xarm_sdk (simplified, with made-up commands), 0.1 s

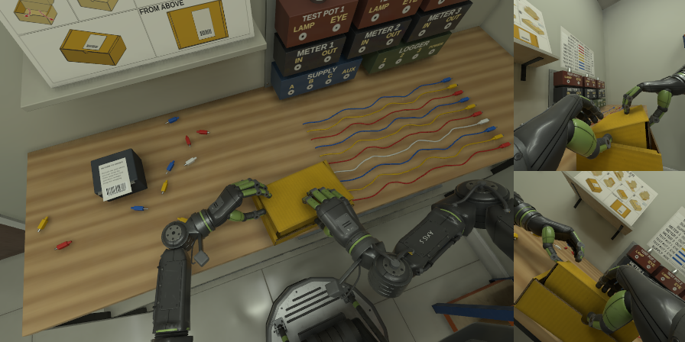R 402 -6 897, 52 6 -85, 84 12 52, 46, tips 15 17 124, 21 78 125, 4 78 125, -12 76 122, -28 78 109. L 469 104 893, -19 -85 -48, -53 51 -68, 32, tips 20 -26 123, 21 -74 125, 4 -74 125, -13 -75 122, -28 -77 109. Base. Camera 275 190 1539, 40 -15 -90, -38 -93 -1
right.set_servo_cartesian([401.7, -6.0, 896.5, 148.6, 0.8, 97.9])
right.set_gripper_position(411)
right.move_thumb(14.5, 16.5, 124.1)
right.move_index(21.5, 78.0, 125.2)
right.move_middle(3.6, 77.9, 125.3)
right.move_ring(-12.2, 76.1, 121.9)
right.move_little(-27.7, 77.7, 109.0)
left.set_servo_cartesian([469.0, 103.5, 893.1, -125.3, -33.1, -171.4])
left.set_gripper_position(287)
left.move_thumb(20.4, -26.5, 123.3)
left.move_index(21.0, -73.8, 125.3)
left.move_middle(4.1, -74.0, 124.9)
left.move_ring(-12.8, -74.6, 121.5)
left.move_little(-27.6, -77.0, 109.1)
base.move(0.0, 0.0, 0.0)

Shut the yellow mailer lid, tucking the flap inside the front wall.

right.set_servo_cartesian([398.6, -9.2, 896.4, 152.4, 0.9, 99.0])
right.set_gripper_position(280)
right.move_thumb(14.5, 18.5, 124.1)
right.move_index(21.5, 77.0, 125.2)
right.move_middle(3.6, 76.9, 125.3)
right.move_ring(-12.2, 75.1, 121.9)
right.move_little(-27.7, 76.8, 109.0)
left.set_servo_cartesian([469.5, 103.4, 885.7, -125.6, -32.9, -171.0])
left.set_gripper_position(458)
left.move_thumb(3.4, -6.5, 123.3)
left.move_index(20.8, -73.4, 125.2)
left.move_middle(4.2, -74.0, 124.9)
left.move_little(-27.6, -77.2, 109.0)
